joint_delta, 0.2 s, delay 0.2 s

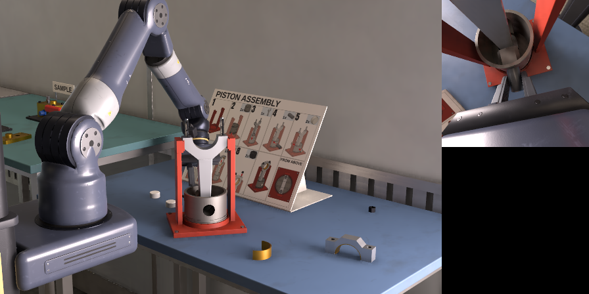R joints -14 53 83 -20 69 150, 467 27 65, -29 -40 -87, -82 57 0, 28. Torso joints 523. Base. Camera -734 -1214 624, 69 68 -25, 70 -72 0

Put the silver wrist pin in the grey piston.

R507493515494492498472 B500500500
